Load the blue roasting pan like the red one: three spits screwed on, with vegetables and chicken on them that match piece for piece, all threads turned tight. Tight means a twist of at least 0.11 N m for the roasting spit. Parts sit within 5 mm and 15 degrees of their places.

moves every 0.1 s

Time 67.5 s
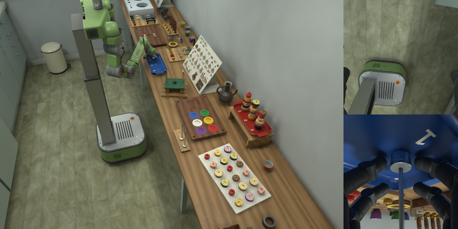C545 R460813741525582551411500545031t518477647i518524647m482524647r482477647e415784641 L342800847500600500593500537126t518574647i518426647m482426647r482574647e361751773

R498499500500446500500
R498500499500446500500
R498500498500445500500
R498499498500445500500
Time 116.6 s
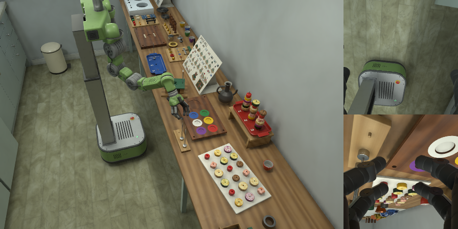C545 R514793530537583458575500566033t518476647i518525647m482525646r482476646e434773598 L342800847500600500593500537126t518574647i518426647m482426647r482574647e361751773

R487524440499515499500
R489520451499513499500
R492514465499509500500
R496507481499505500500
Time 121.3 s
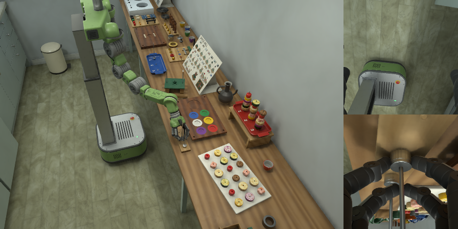C545 R514810502530582451585500552020t518483647i518518647m482508644r482492644e440771585 L342800847500600500593500537126t518574647i518426647m482426647r482574647e361750773

R500480500
R500470501
R500464504500498500500i500489497m500499500r500501500
R503461520501489500500t500508497i500488496m500498499r500502499
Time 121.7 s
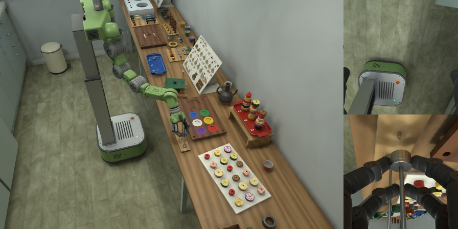C545 R515799503531582451584500553020t518483647i518518647m482508644r482492644e441768584 L342800846500600500593500537126t518574647i518426647m482426647r482574647e361750773

R507463537501480500500t500510497i500486495m500496499r500504498
R509466547500475500500t500511496i500485494m500495498r500505498
R509468550500473500500t500512495i500483493m500494497r500506497
R509470551501472500500t500513495i500481493m500493497r500507497
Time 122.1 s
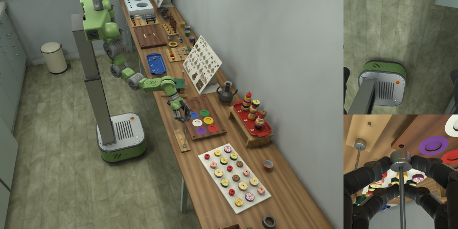C545 R519784522545582464562500579019t518483647i518518647m482507643r482494643e438766590 L342800847500600500593500537126t518574647i518426647m482426647r482574647e361750773

R510470551501472500500r500507497
R510471552501473501500
R509472553501474501500
R508474554501476500500
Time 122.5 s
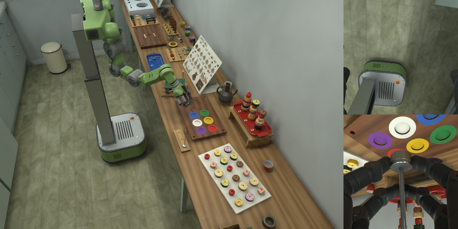C545 R524771546555582484527500596018t518484647i518518647m482506643r482494643e438761594 L342800847500600500593500537126t518574647i518426647m482426647r482574647e361750773

R508475554501478500500
R508478555501480500500
R508479556501482500500
R507482557501485500500
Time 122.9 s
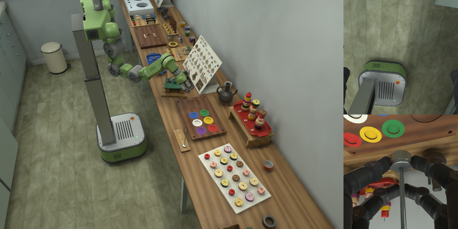C545 R527763567557582499501501600018t518484647i518518647m482506643r482494643e439757599 L342800847500600500593500537126t518574647i518426647m482426647r482574647e361750773

R507484558501488500500
R506486558501490500500
R505487558501491501500
R503490558501491501500
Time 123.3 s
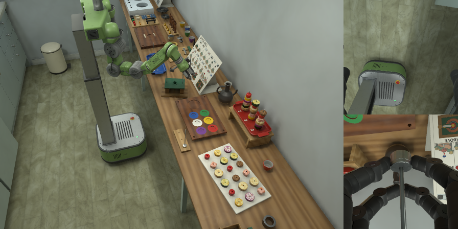C545 R531755596556582510482500598018t518484647i518518647m482506643r482494643e440753607 L342800847500600500593500537126t518574647i518426647m482426647r482574647e361750773

R501493559501491500500
R497498559501487500500
R492502558501483500500
R487507556501478500500
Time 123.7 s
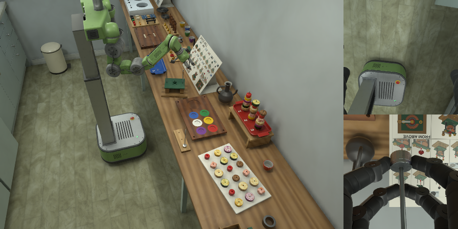C545 R530754623553582520464500593018t518484647i518518647m482506643r482494643e440753615 L342800847500600500593500537126t518574647i518426647m482426647r482574647e361750773

R483510555501475500500
R479514554501472500500
R476517552501469500500
R474520550501466500500
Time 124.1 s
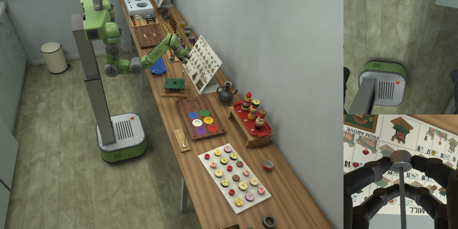C545 R522760647541582539430500572018t518484647i518518647m482506643r482494643e436756620 L342800847500600500593500537126t518574647i518426647m482426647r482574647e361750773

R472522548501464500500
R469524545500464500500
R467526544500463501500
R467526542501462501500
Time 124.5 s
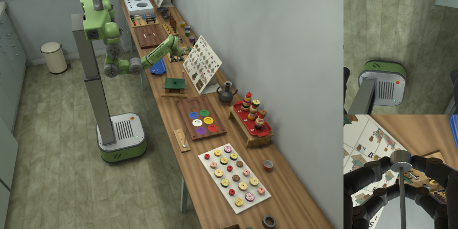C545 R509770669515583554404500526018t518484647i518518647m482506643r482494643e435759623 L342800847500600500593500537126t518574647i518426647m482426647r482574647e361750773

R466527541501460501500
R466527541501460500500
R466527541501461500500
R466527540500462500500
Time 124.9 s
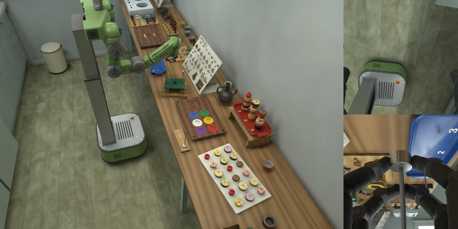C545 R493782688482582554405500468018t518484647i518518647m482506643r482494643e438760630 L342800847500600500593500537126t518574647i518426647m482426647r482574647e361750773

R466527540500462500500
R466527540501462500500e511489529 Le500501501
R466526539501462500500
R467525537500464500500e510488536 Le500501501
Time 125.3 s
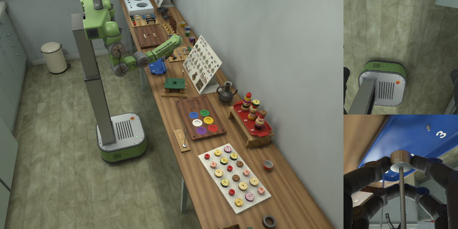C545 R478794705455582535438500421018t518484647i518518647m482506643r482494643e443756642 L342800847500600500593500537126t518574647i518426647m482426647r482574647e361750773

R469525534500468500500
R472521526501478500500
R474519515501489499500
R478515507501496499500
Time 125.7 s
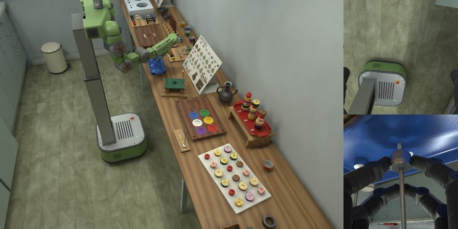C545 R466804717445582517470499405018t518484647i518518647m482506643r482494643e443757654 L342801847500600500593500537126t518574647i518426647m482426647r482574647e361751773

R482512503t500510496i500484494m500496498r500504498
R489507502t500507497i500489496m500501500r500499500
Rt500505498i500491497m500502501r500498501
hold
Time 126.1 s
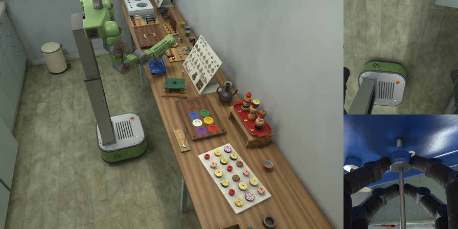C545 R461808719445582517471500404019t518483647i518518647m482508643r482493644e440760654 L342800847500600500593500537126t518574647i518426647m482426647r482574647e361751773

Rt500506498
hold
hold
hold
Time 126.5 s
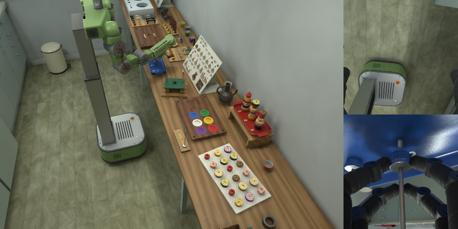C545 R461808719445582517470500404020t518483647i518518647m482508644r482492644e440760654 L342800847500600500593500537126t518574647i518426647m482426647r482574647e361751773

hold
hold
R499498498
hold
